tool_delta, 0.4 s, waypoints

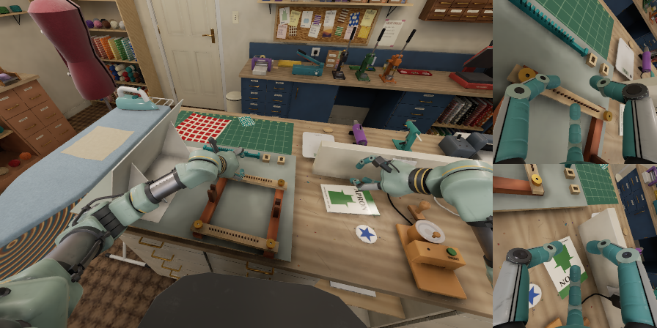R 353 442 395, -31 66 69, 82 -18 54, 40, tips 0 -28 147, 24 13 147, -24 14 147. L -35 511 522, 34 63 69, 49 -75 44, 49, tips 0 32 146, 28 -16 147, -28 -16 146. Base. Head 7 44. Camera 1542, 0 70 71, 100 0 0

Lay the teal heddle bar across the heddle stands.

R500500500500500500501t500500500i500500500m499501500 L500500500t500499500i500500500m500500500 B500502473
